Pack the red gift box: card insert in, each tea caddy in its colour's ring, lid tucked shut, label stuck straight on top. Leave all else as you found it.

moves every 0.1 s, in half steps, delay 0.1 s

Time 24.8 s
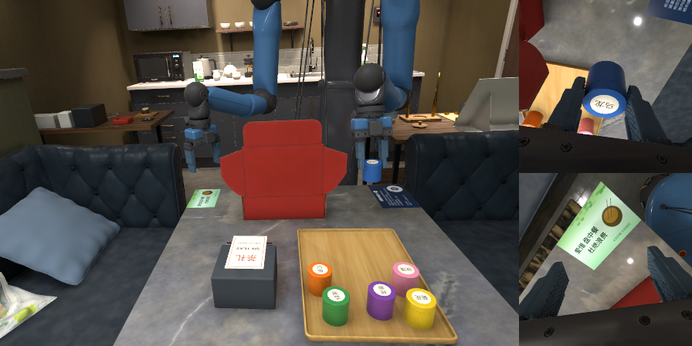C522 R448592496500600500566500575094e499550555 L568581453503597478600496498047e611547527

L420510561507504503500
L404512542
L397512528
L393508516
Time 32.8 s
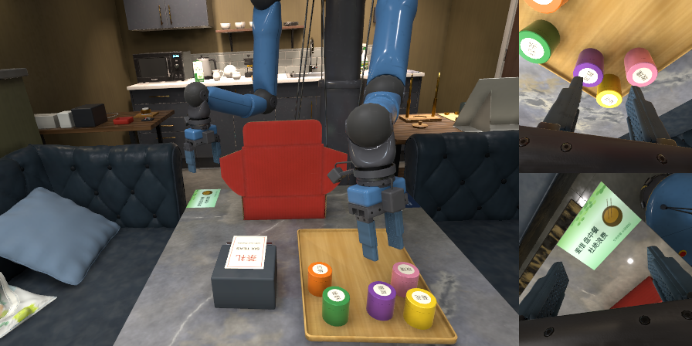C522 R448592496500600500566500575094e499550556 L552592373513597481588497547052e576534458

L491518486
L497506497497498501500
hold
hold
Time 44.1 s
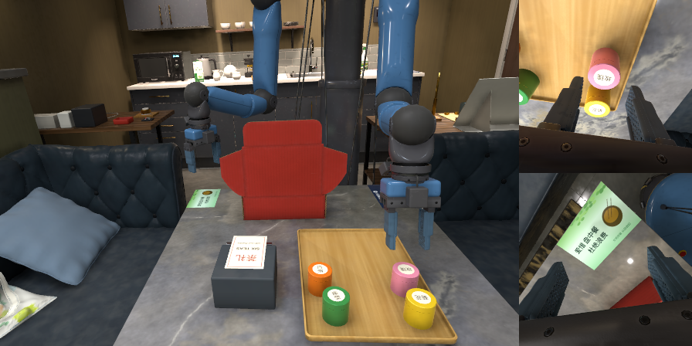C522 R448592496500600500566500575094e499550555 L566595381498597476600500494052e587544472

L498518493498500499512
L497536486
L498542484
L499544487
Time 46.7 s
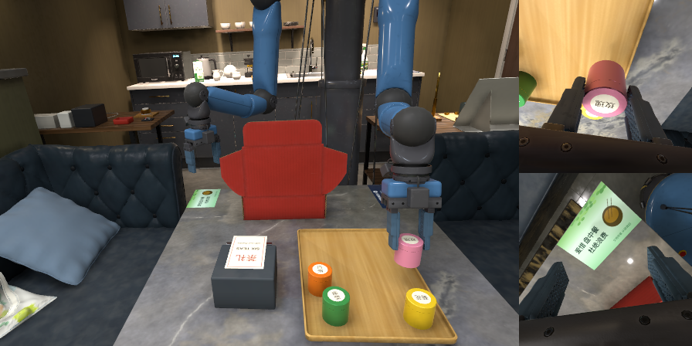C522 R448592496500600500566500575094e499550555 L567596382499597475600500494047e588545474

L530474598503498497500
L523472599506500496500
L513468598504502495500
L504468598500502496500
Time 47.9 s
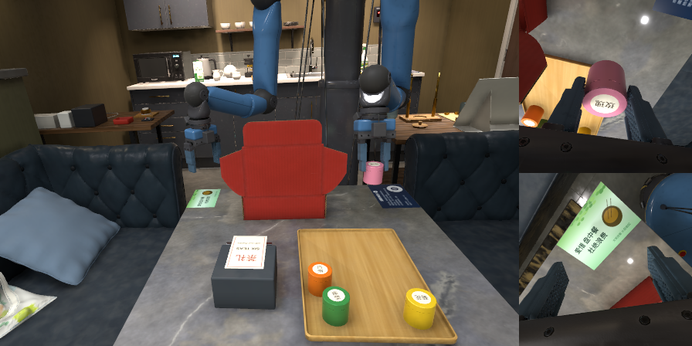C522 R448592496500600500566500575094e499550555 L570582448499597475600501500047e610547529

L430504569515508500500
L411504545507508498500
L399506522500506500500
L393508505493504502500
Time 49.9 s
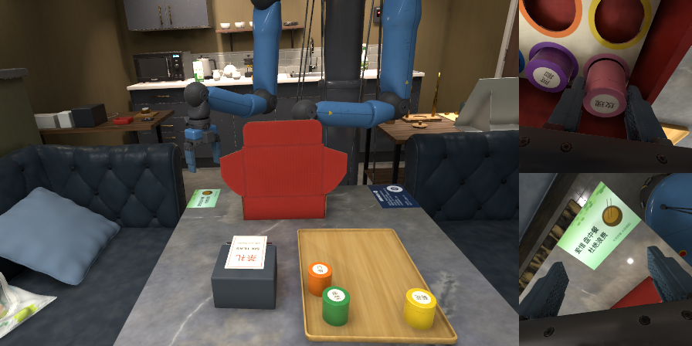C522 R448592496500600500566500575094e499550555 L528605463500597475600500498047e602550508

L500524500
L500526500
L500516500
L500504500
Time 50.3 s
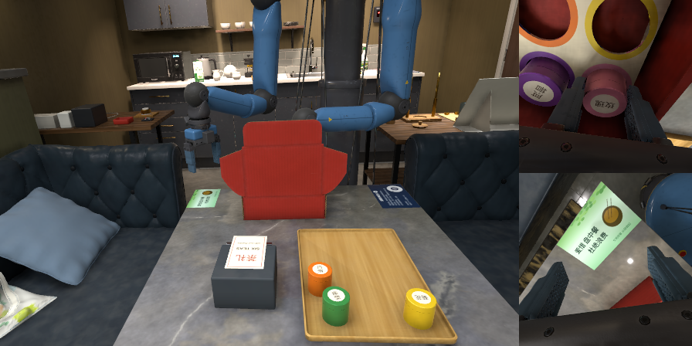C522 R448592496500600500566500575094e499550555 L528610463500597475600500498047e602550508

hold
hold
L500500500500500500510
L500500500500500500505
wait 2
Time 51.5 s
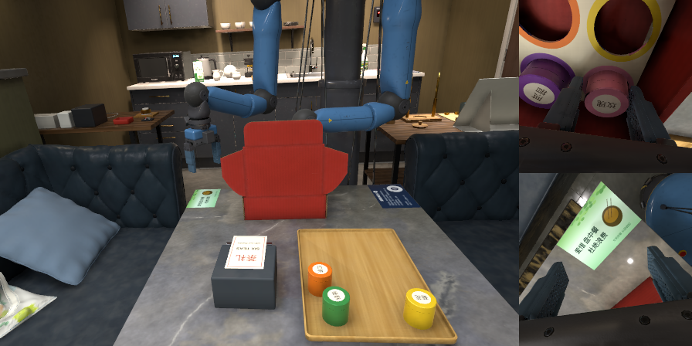C522 R448592496500600500566500575094e499550555 L528611463500597475600500498052e602550508

L502442501
L506420500499502502500
L514412501501506503500
L547428506503508503500
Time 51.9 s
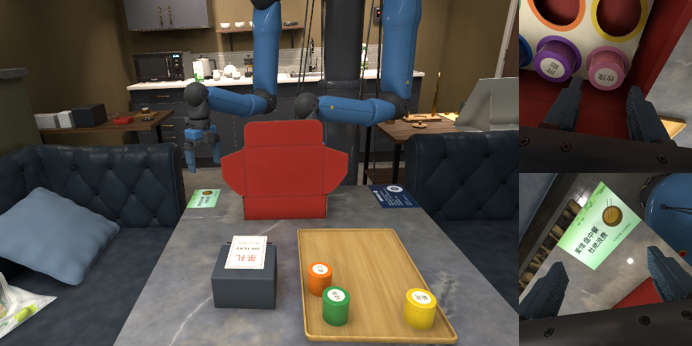C522 R448592496500600500566500575094e499550555 L529597463498597475600501497052e602550508

L581454506503510503500
L599474505504510501500
L605482501503510497500
L605486490500506496500
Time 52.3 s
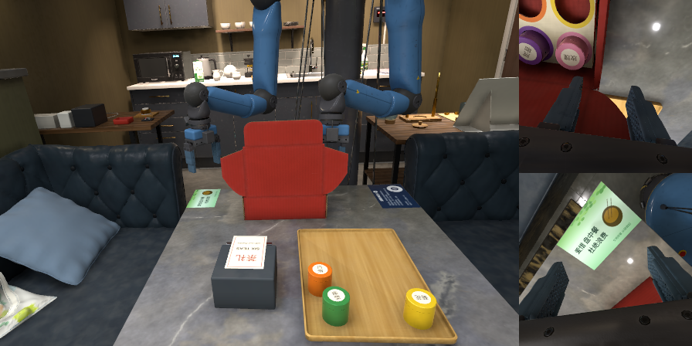C522 R448592496500600500566500575094e499550555 L547587464495597478599503489052e614548516

L598486476495502496500
L582484451491500496500
L565480427485500494500
L534484408486502497500
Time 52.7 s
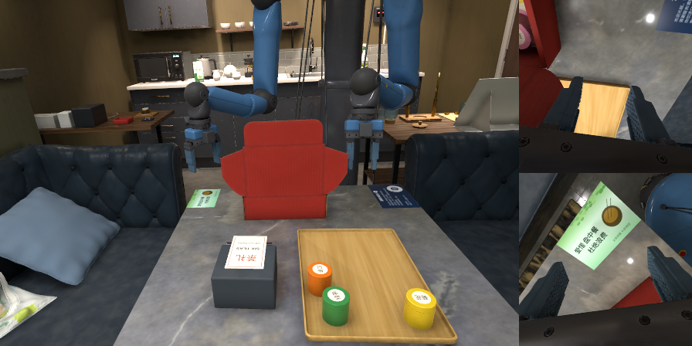C522 R448592496500600500566500575094e499550555 L567584456496596474599500487052e618544531

L502490396489504500500
L477498394495508502500
L462506399499514504500
L456510405503516503500
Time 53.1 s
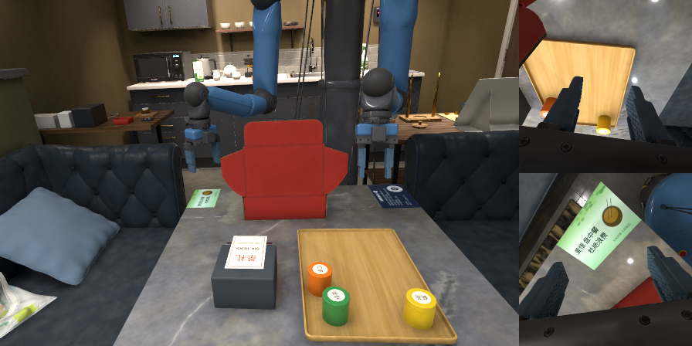C522 R448592496500600500566500575094e499550556 L566582434494595469598500482052e605549523

L452514408506514502500
L452516410504512501500
L453518411504510500500
L455520411503506497500
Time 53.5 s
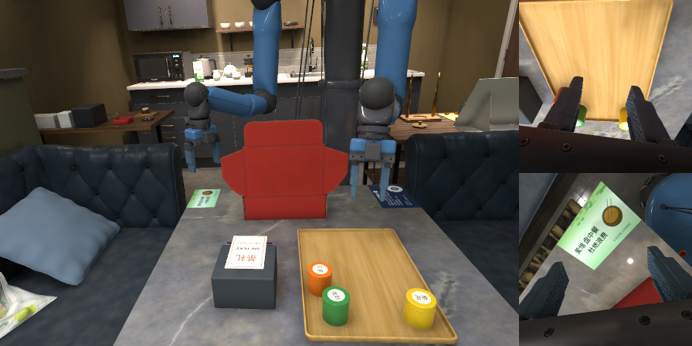C522 R448592496500600500566500575094e499550555 L556585415490596473596503473052e594551502

L456520410500504494500
L457516408498504495500
L455510407495504496500
L452504408494504500500
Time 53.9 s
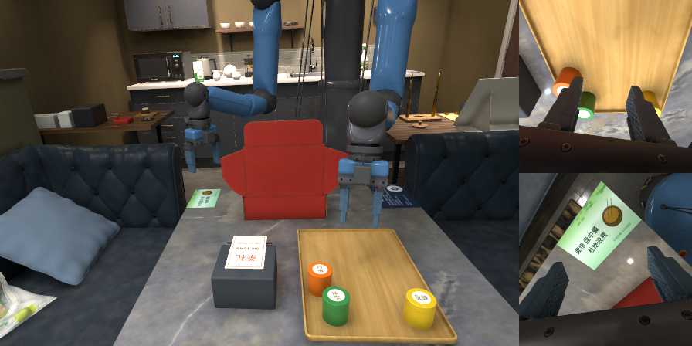C522 R448592496500600500566500575094e499550555 L545590392492596474595499468052e585546481

L450500407492506503500
L452502410493510506500
L456508416493512506500
L468520440494510504500
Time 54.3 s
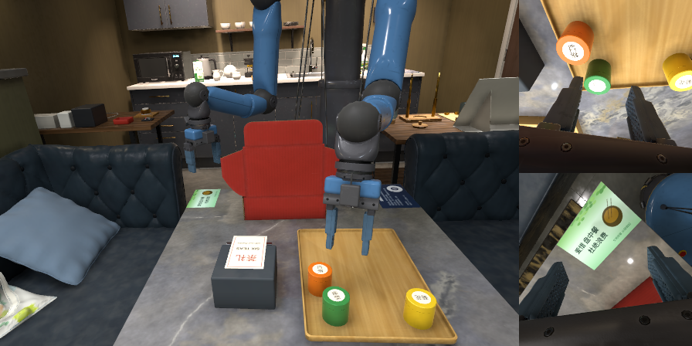C522 R448592496500600500566500575094e499550556 L534591372488595471593500462052e576538463

L481528467495508502500
L492520486
L499506497497502501500
hold
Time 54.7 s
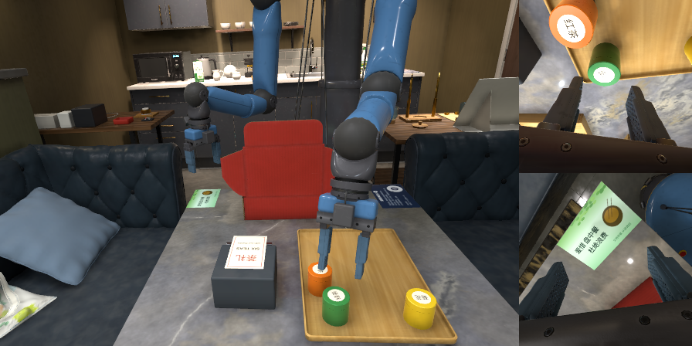C522 R448592496500600500566500575094e499550555 L530596365486594469591500458052e572531455

hold
L494516493500500500512
L490534487
L491542486
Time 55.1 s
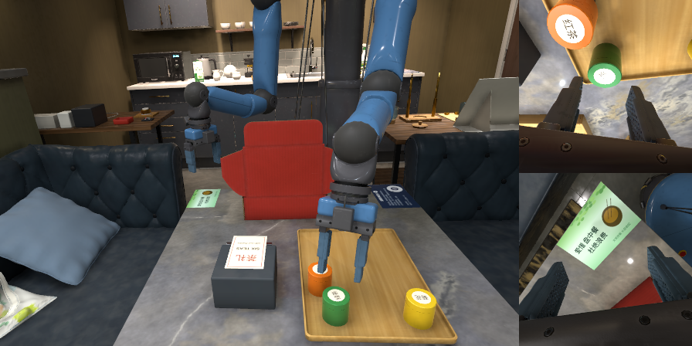C522 R448592496500600500566500575094e499550555 L530597365485594469591500458052e572531454

L492546488
L496546494
L498540499
L500524500
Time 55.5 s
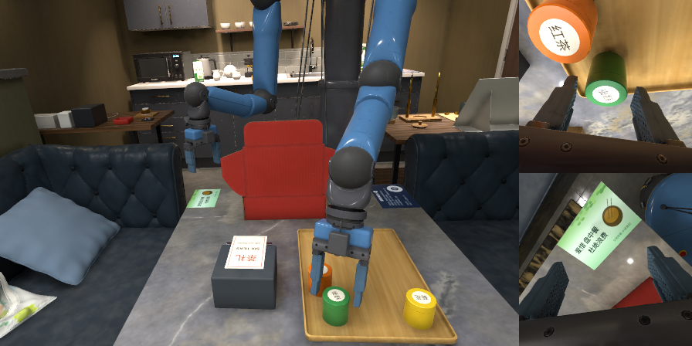C522 R448592496500600500566500575094e499550555 L528609362486594469591500458064e569525448

hold
hold
hold
L502500501500500500480
hold
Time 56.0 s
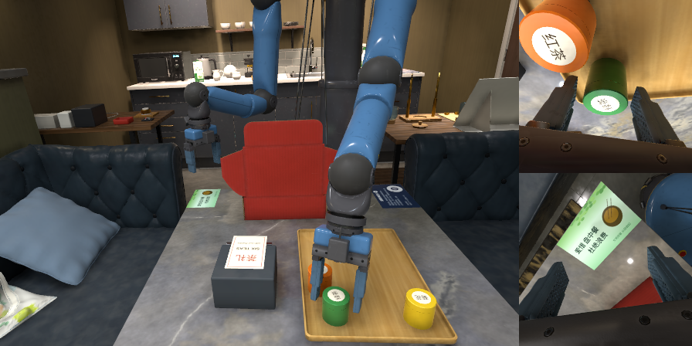C522 R448592496500600500566500575094e499550555 L528610362485594469591500458064e568522446

L500498500
hold
hold
hold
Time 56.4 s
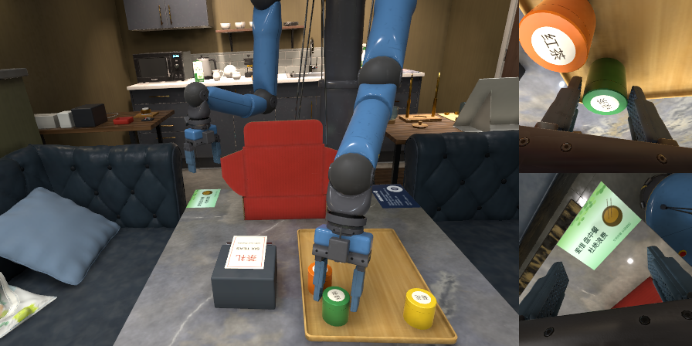C522 R448592496500600500566500575094e499550555 L528610362485594469591500458048e568522446

hold
hold
L500472500500500500496
L501444503
L506426513500498496500
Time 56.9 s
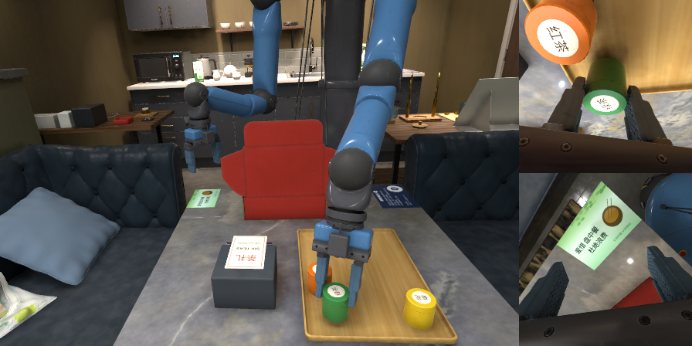C522 R448592496500600500566500575094e499550555 L528606362485594469591500458047e569524448

L512422529501494492500
L522436558508492497500
L532458583514492501500
L538474594516494504500
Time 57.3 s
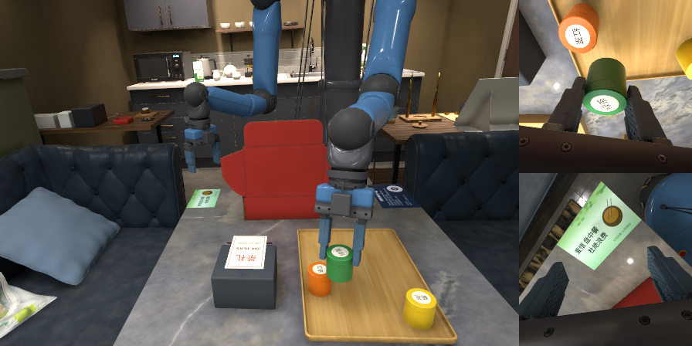C522 R448592496500600500566500575094e499550555 L532591371489595471592499461047e573533458

L542482596513494505500
L548488596509492504500
L551488593504492501500
L555488590497490497500
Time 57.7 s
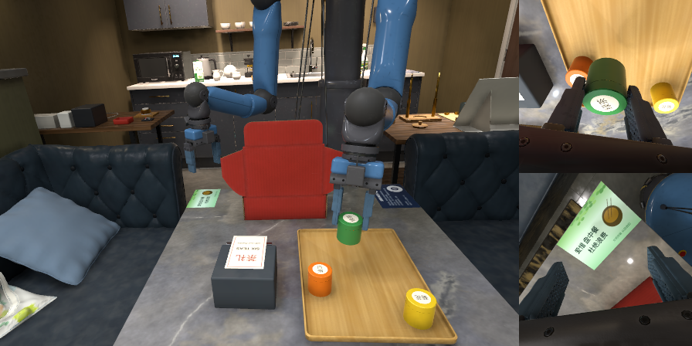C522 R448592496500600500566500575094e499550555 L541587392487597478594505466047e581544474

L558488587492488493500
L558486587488488491500
L558486587488488491500
L555486588490488492500
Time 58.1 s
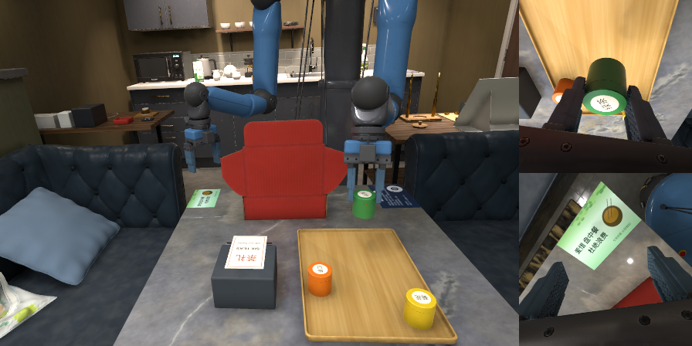C522 R448592496500600500566500575094e499550555 L554584412494595470597498474047e591550495

L550486591494490493500
L547488594500492496500
L539490597503494499500
L529492602506498500500
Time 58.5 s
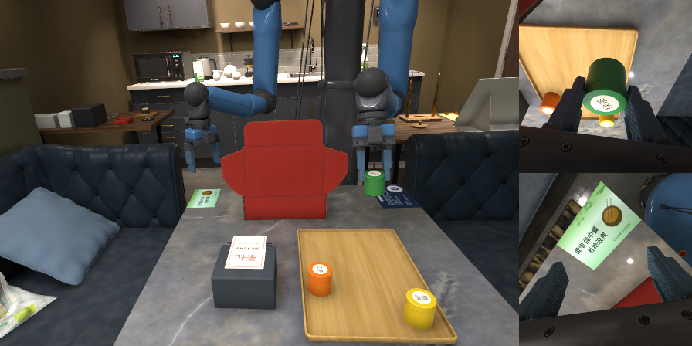C522 R448592496500600500566500575094e499550555 L565581432500594467598493481047e602550515

L517494604512498503500
L492498602514500503500
L463504595516502504500
L434510575516502504500
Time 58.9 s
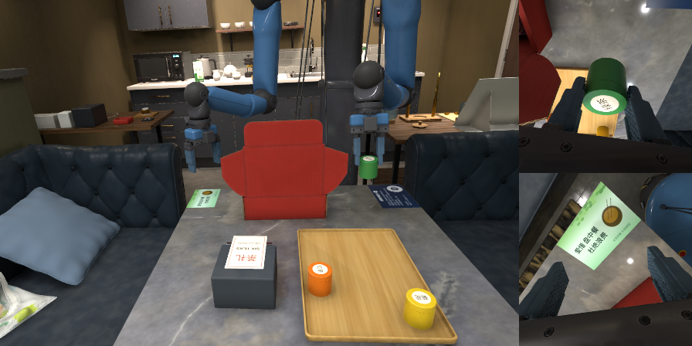C522 R448592496500600500566500575094e499550555 L566579455499597474598496482047e614546529

L412514554513504505500
L399516538509502504500
L394514529506500502500
L394510525504498501500
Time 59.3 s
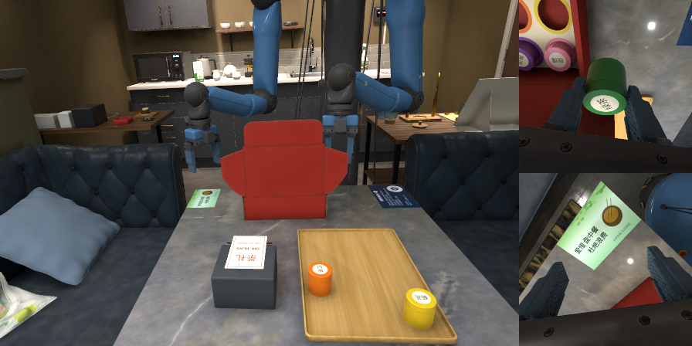C522 R448592496500600500566500575094e499550555 L548582466497598481598500480047e616547519

L392508522503496503500
L392506522501494503500
L392504522499492502500
L394504525497488501500
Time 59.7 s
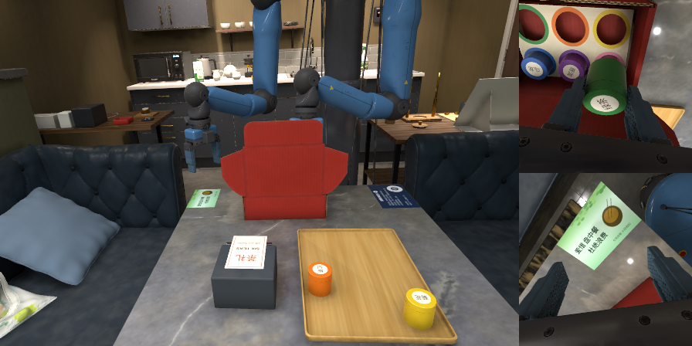C522 R448592496500600500566500575094e499550555 L528584471496598482599501484047e601551508

L397504526496486500500
L399506527496486500500
L407510528496488500500
L431520522496492500500
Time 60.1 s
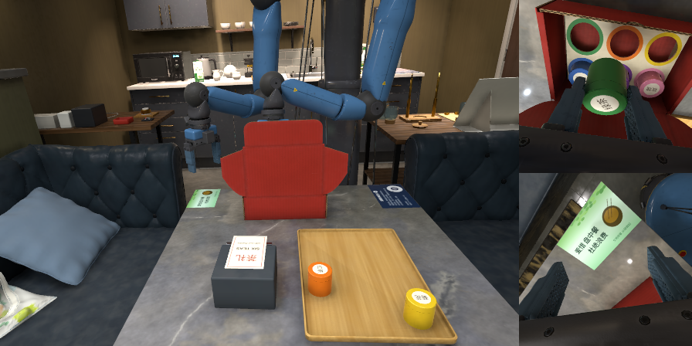C522 R448592496500600500566500575094e499550555 L502586478499598478600500495047e581549503

L459526512497496501500
L483516506
L495504502
hold
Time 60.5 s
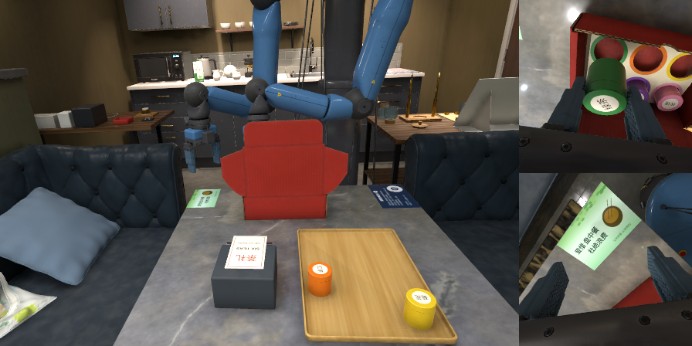C522 R448592496500600500566500575094e499550555 L494590480500597476600500498047e573548503

hold
L503512499489500500500
L504528500481500499500
L504544501485500500500
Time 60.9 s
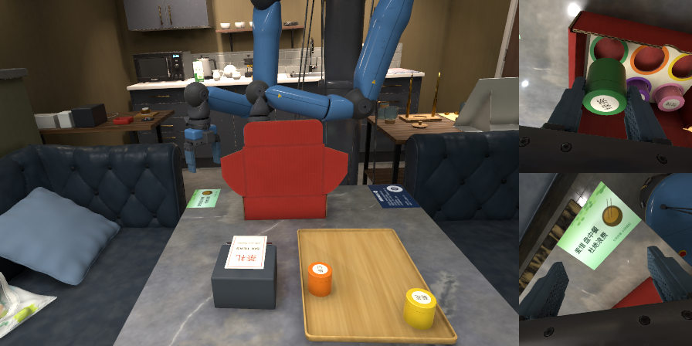C522 R448592496500600500566500575094e499550555 L495592480500596471600500498047e573548504

L502554501491500501500
L500548500496500500500
L500536500497500501500
L500528500
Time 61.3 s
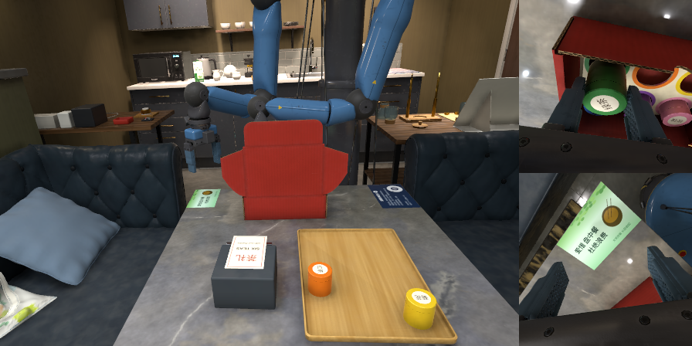C522 R448592496500600500566500575094e499550555 L495603480500594465600500498047e575548505

L500524500
L500526500
L500528500
L500518500
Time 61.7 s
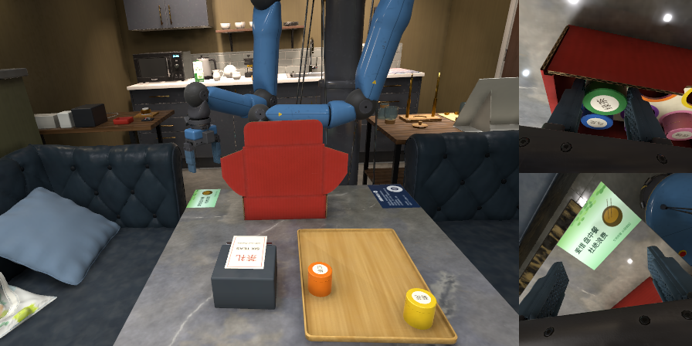C522 R448592496500600500566500575094e499550555 L495609480499594465600500498047e575548505

hold
hold
L502500501500500500510
L502500501500500500505
hold
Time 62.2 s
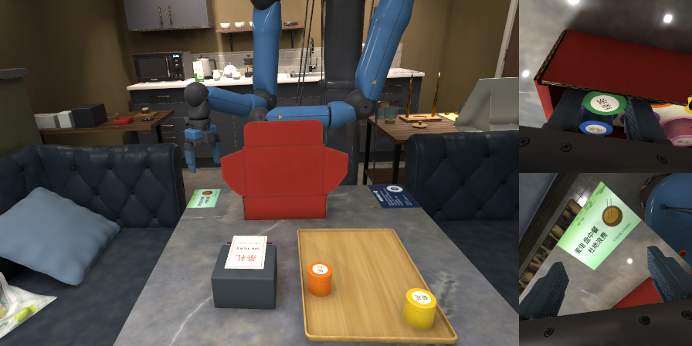C522 R448592496500600500566500575094e499550555 L495611480499594465600500498047e575548505

hold
hold
hold
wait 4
L500472500
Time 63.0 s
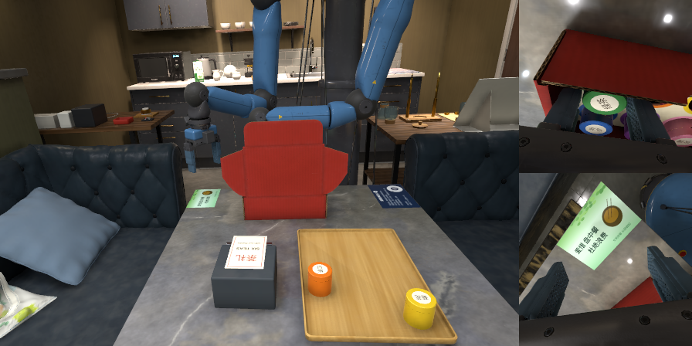C522 R448592496500600500566500575094e499550555 L495611480499594465600500498052e575548505

L500440500
L507420498504500500500
L520412497507500498500
L551428490509500499500
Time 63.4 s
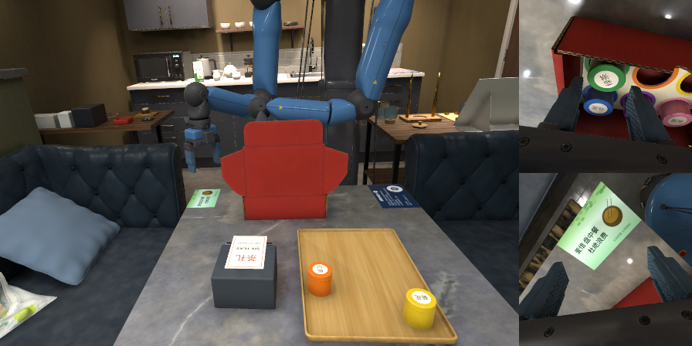C522 R448592496500600500566500575094e499550555 L495599480499594466600500498052e576548505

L582454483508500501500
L601472479504500500500
L605482479503502499500
L605488479
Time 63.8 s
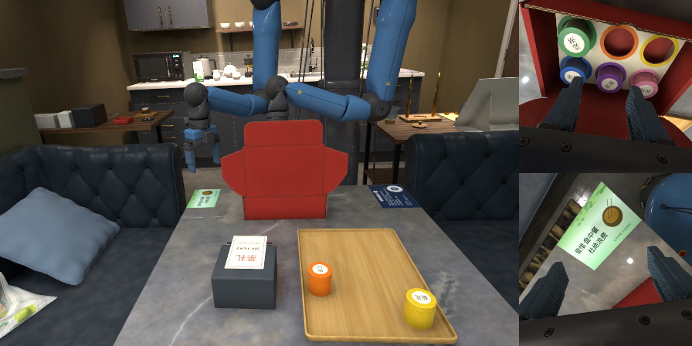C522 R448592496500600500566500575094e499550555 L511587477498596472600501497052e589550505

L605490479
L605490479
L606490477
L604488476499500497500
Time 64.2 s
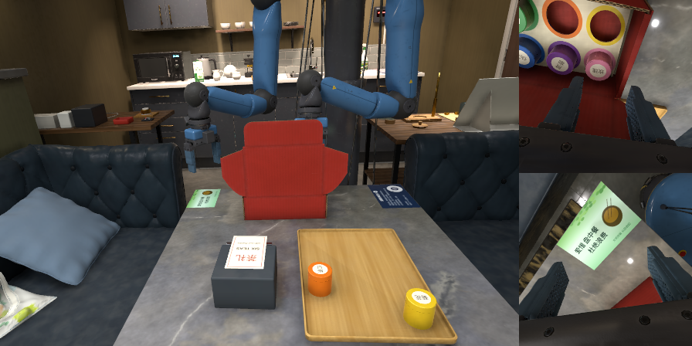C522 R448592496500600500566500575094e499550555 L535584472498596472600501497052e609550510

L605486475500498496500
L601484467498496495500
L593482455498496495500
L575486435497494497500
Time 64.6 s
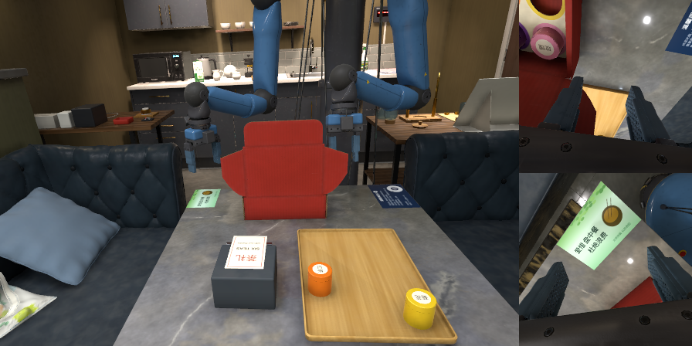C522 R448592496500600500566500575094e499550555 L558581466500596472600499498052e623545522

L557490415495494496500
L525494403498496495500
L495500397501496496500
L467504397504498500500
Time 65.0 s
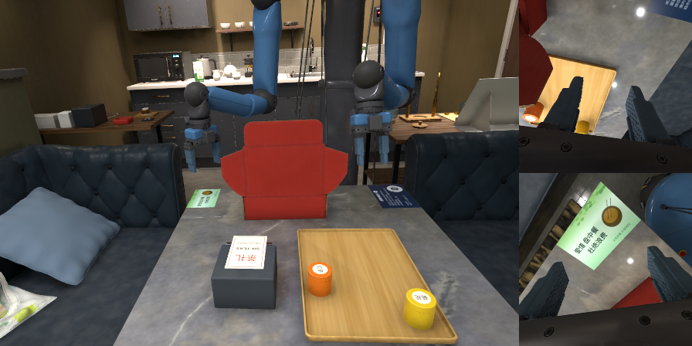C522 R448592496500600499566500575094e499550556 L570579449503596471600497501052e612547528

L452506404506500500500
L442506413504500500500
L436506417504500501500
L433506418
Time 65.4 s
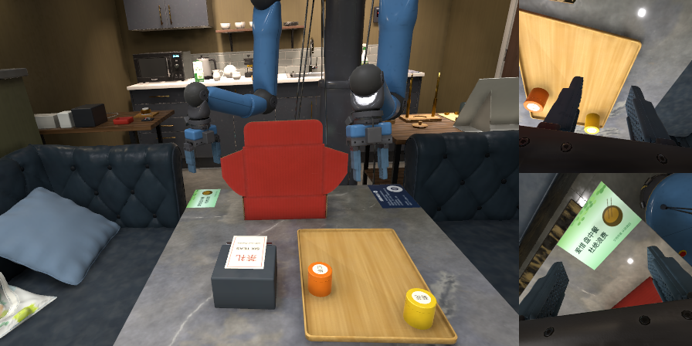C522 R448592496500600500566500575094e499550555 L560580427504597475600496502052e597551506

L433508418501502503500
L433512418
L434514416
L435516419
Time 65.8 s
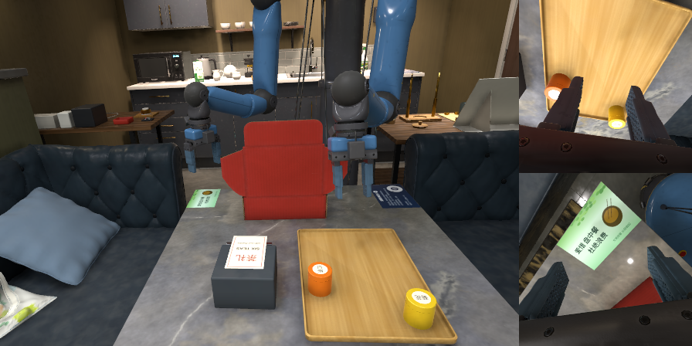C522 R448592496500600500566500575094e499550556 L545582409503597477600497501052e584548487

L435522419499502504500
L438530422
L445538431497500503500
L461542452
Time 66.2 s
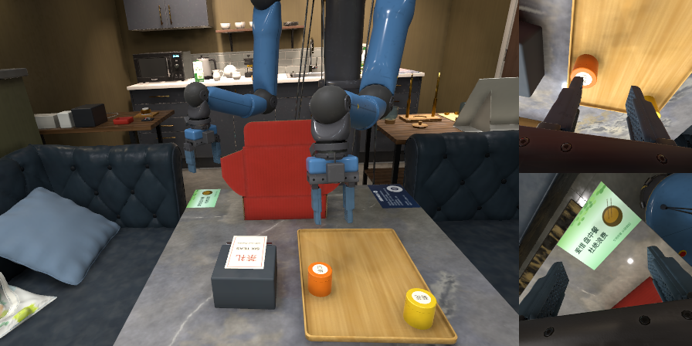C522 R448592496500600500566500575094e499550555 L531588391502597477600498500052e573540470

L480540475
L493524491
L499508497
hold
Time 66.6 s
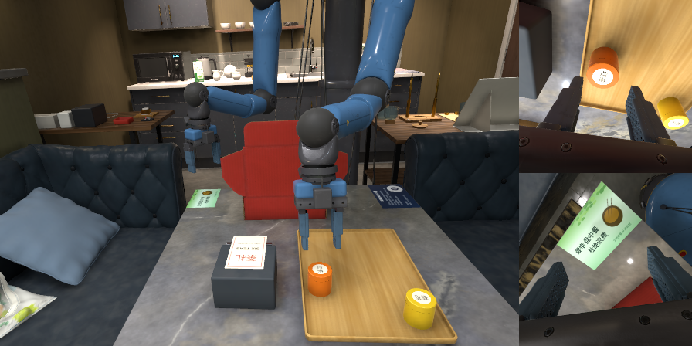C522 R448592496500600500566500575094e499550555 L525595383501597476600499500052e569536464

L502498501499500502500
hold
L500500500
L500504500500500500512
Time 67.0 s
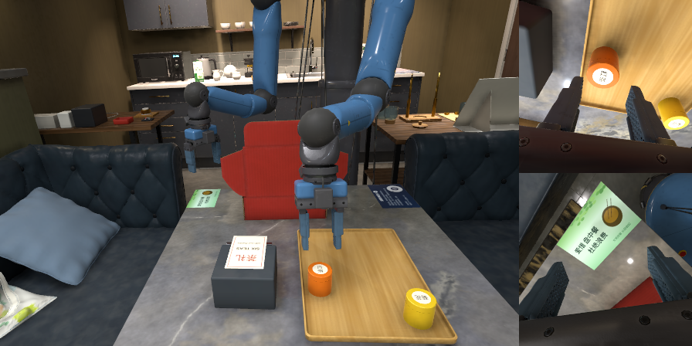C522 R448592496500600500566500575094e499550555 L525595383500597476600500500052e569536464

L498514495
L497524490
L498528488
L499532487
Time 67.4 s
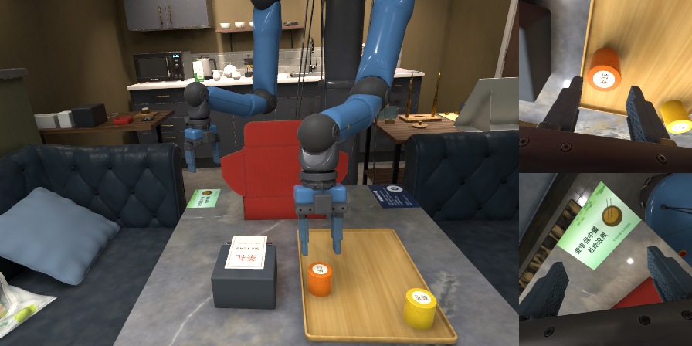C522 R448592496500600500566500575094e499550555 L524599382500597476600500500059e568535463

L497536490
L498536495
L499534497
L500530500
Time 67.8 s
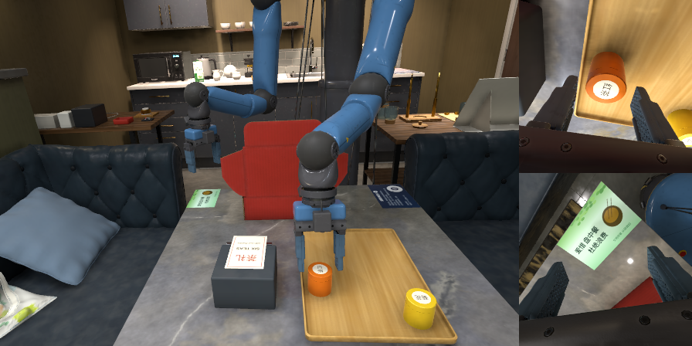C522 R448592496500600500566500575094e499550555 L524606380500597476600500500064e566532460

L500518500
hold
hold
hold
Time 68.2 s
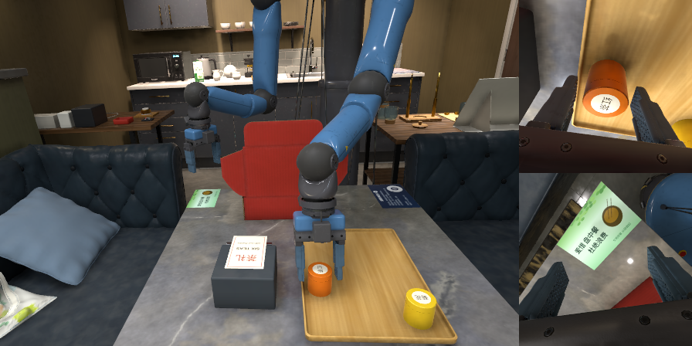C522 R448592496500600500566500575094e499550555 L524611380500597476600500500064e566531458

L502498501500500500480
hold
hold
L499500502
hold
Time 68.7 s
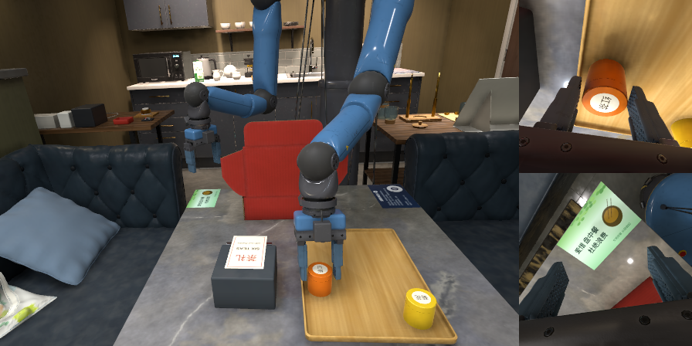C522 R448592496500600500566500575094e499550555 L524611380500597476600500500049e566531459

hold
L500500500
L500500500500500500496
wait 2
L500474500
L504444501
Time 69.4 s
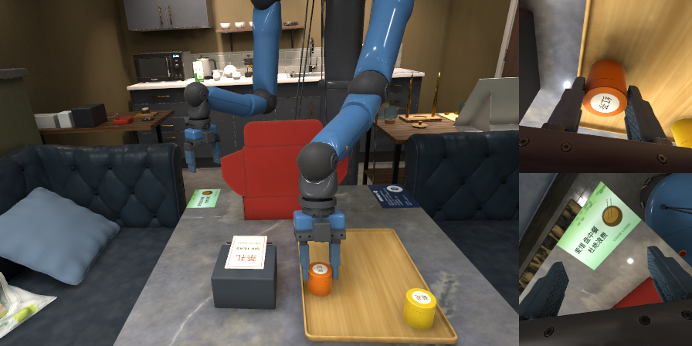C522 R448592496500600500566500575094e499550555 L524611380500597476600500500047e566531459

L517426511501500496500
L535424527501500492500
L555440545501498492500
L571464560505498493500
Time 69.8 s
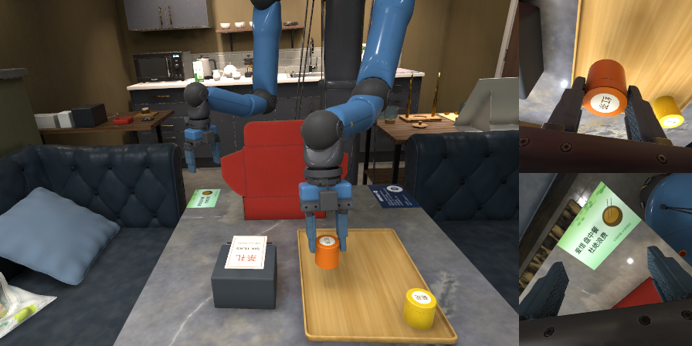C522 R448592496500600500566500575094e499550555 L529594384503597476600497500047e570536464

L577478567504500495500
L578484569503500497500
L579488572503500497500
L575490572503500497500
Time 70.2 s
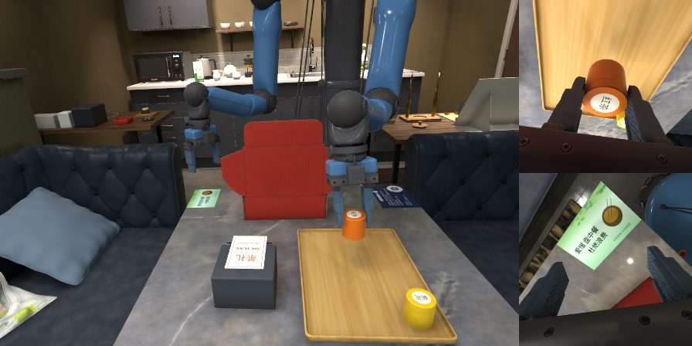C522 R448592496500600500566500575094e499550555 L546589399506597478600494501047e580545478

L571488577
L565486581
L557482585
L548480590498498499500
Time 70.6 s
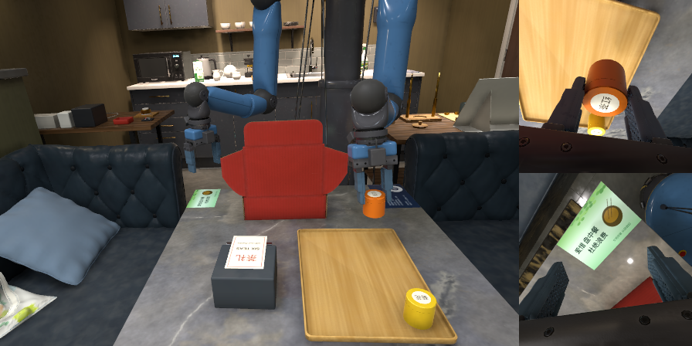C522 R448592496500600500566500575094e499550555 L561586416507598479600493501047e591550495

L536478594
L526478598498500499500
L517480599498500499500
L510486601
